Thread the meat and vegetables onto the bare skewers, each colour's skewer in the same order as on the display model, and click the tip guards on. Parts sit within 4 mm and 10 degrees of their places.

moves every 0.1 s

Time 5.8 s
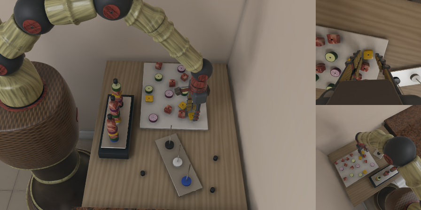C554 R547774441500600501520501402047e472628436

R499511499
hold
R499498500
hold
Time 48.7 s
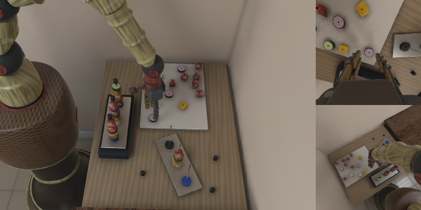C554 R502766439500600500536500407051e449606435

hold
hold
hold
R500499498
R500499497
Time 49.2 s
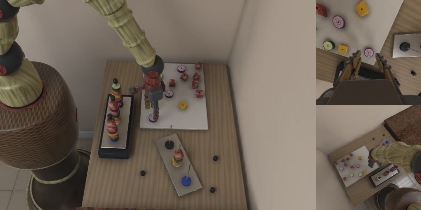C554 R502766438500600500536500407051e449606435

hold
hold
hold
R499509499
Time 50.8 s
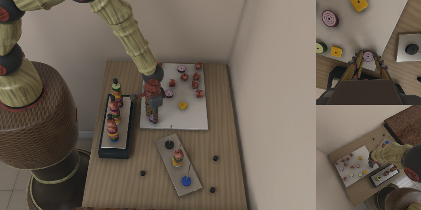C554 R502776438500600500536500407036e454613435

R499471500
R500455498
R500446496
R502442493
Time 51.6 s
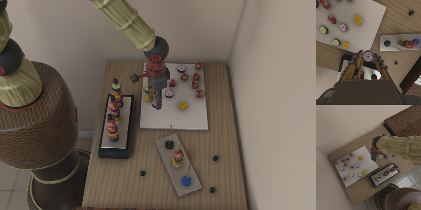C554 R507737429501600500536500407036e434591431

R521475454
R523487448
R524494447
R523498447
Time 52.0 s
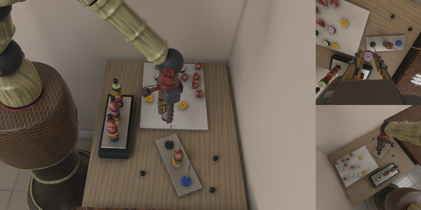C554 R517732408500600501536501407036e438592422

R523499448
R521500452
R519501457
R514502468
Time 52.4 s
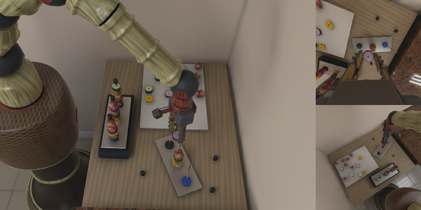C554 R526733388500600501536501407036e445598412

R509502479
R503501491
hold
hold
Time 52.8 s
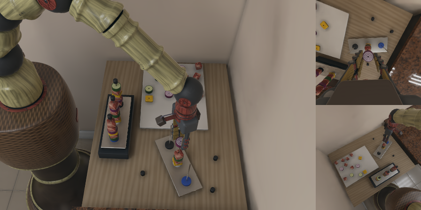C554 R527734384500600500536500407036e447601410

hold
hold
R499499502
hold
hold
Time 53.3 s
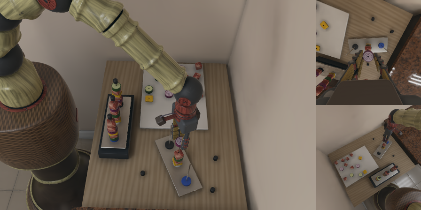C554 R527734385500600500536500407036e447601410

hold
R498499502
R498500501
R498504501
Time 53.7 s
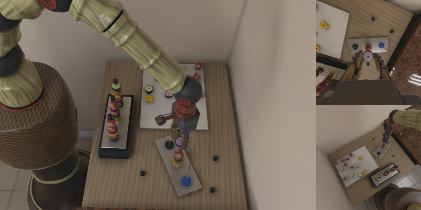C554 R527735385500600500536500407036e447601410

R499508501
R499513501
R499518501
R498527501
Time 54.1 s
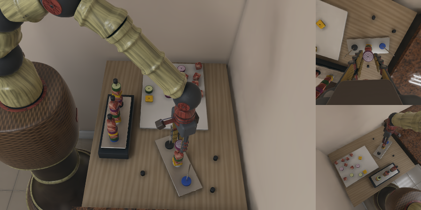C554 R527742385500600500536500407036e449604409

R498533501
R499530500
R499521501500500499513
R499509501
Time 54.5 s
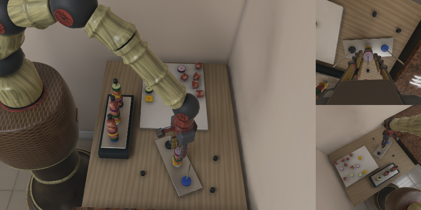C554 R527754385500600501536500407036e454610408

hold
hold
hold
hold
hold
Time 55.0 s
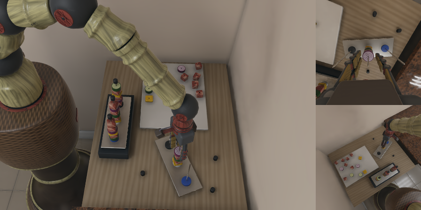C554 R527754385500600500536500407049e454611407

hold
hold
hold
R498485501
R498470501
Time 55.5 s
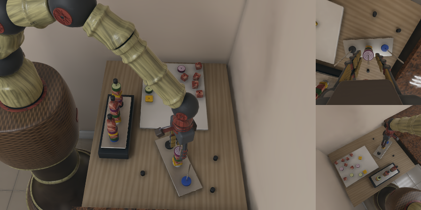C554 R527750385500600500536500407049e454610408

R499454501
R499450504500499501493
R504459515500494501500
R509476529500489501500
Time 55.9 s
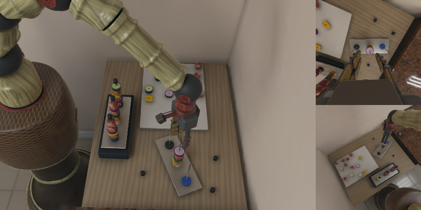C554 R528733389500600500541500409049e447601411

R512493539500484500500
R514504543500482500500
R513510543500481500500
R512512542500481500500
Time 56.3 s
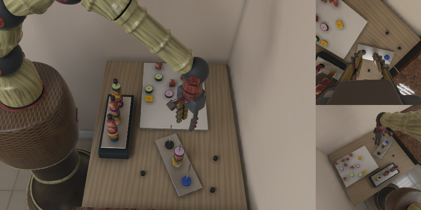C554 R535735406499600500563500422042e450602419

R511513541500481499500
R512514541501481499500
R512515541501481500500
R512517540500481500500
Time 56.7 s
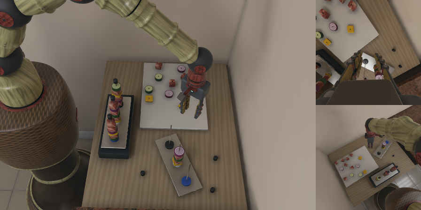C554 R540742423499600500582500443042e456607426

R512517539500481499500
R512517539501481499500
R512516539501481499500
R512517540500481499500
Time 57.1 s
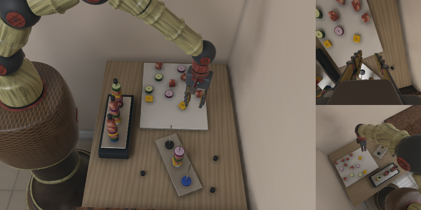C554 R546750440500600500595500467042e462614435

R512517540500481499500
R512517539501481500500
R513516538501481500500
R512516538501481499500
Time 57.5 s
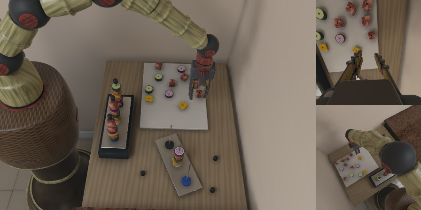C554 R551758456499600499600501495042e468622444

R511516538501484499500
R510516535500488499500
R508514526500493499500
R505511516
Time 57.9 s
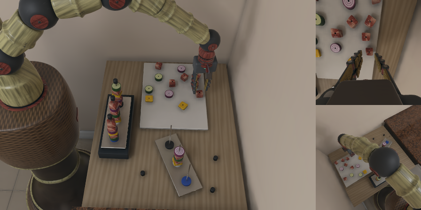C554 R556765470500600499599500510042e472631452

R502505506
Re508507501
hold
hold
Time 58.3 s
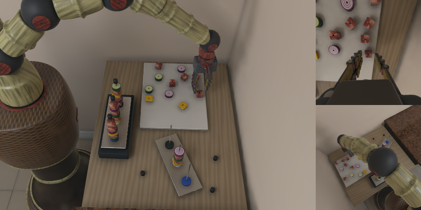C554 R556766471500600500599500510042e473632453

R499509499
R499519499
R498523498
R500516499500500500485
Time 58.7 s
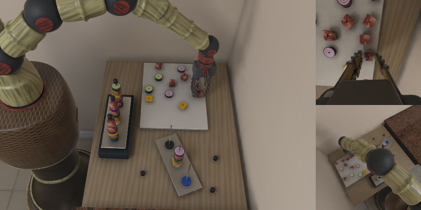C554 R556774471500600500599500510042e475637453

R499509499
R499502499
hold
hold
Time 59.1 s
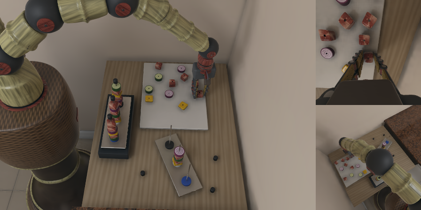C554 R556776471500600499599500510031e476639453

R499499499
R499499499
hold
hold
R498487495
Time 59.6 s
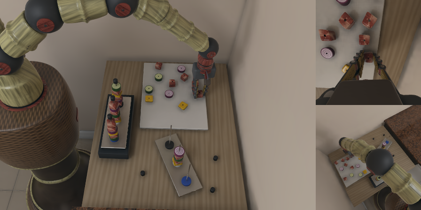C554 R556776471500600499599500510029e476639453

R496475489501501500500
R493466478501505499500
R488467468500510500500
R486469463500515500500
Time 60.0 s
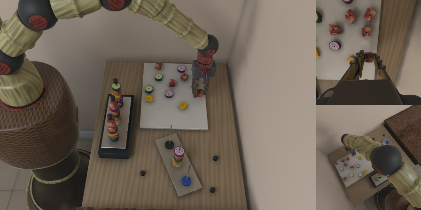C554 R554765463501600500600499503029e471628448

R487471464500518501500
R488471464500519501500
R488471464500519501500
R487471464500519501500
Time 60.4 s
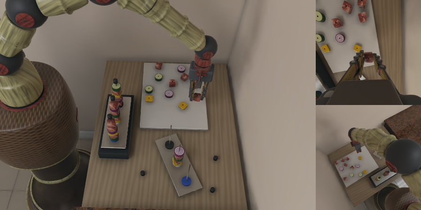C554 R549753448500600500597500476029e465617440

R487471464500519501500
R488471464499519500500
R488471464499519500500
R487473463500519501500
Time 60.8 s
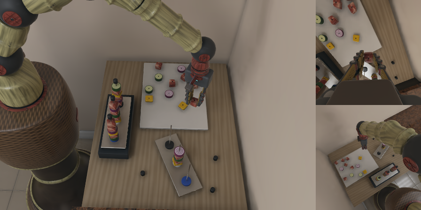C554 R544742433501600500587499451029e458608432

R486475462500519501500
R486478461500519501500
R486481460500518500500
R486485458499518500500
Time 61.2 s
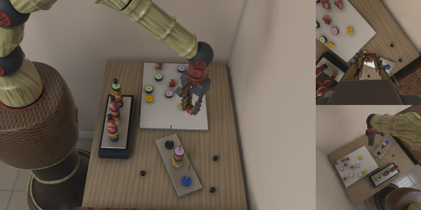C554 R539733419500600501572500431029e452602425

R484489457499519501500
R485493457500519501500
R485497457500519500500
R485501458499517500500
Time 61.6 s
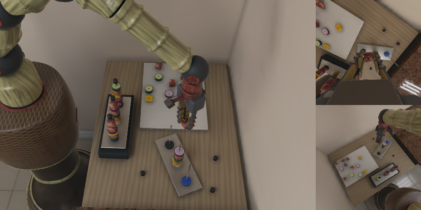C554 R532730399500600501548501412029e448599416

R485503461499515500500
R489505471
R493505481499503500500
R496503492
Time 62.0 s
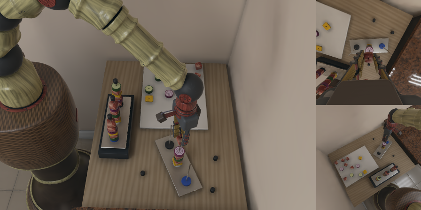C554 R528733386500600500536500407029e447600410

hold
R499498501500500500500
hold
hold
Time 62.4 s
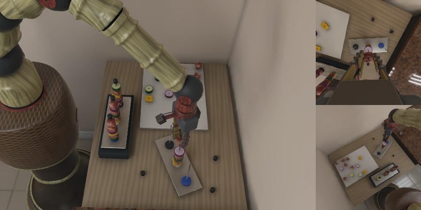C554 R528733385500600500535500406029e447600410

R498499501
R499501501
R499504501
R499507501
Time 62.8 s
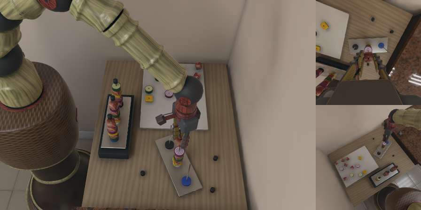C554 R528734385500600500535500406029e447601410

R498511501
R498514501
R498521501
R499527501
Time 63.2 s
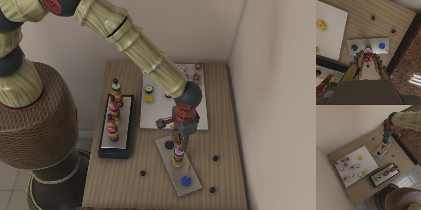C554 R528741385500600500535500406029e450604409

R498526501
R499518501500500500511
R499507501
R498501501
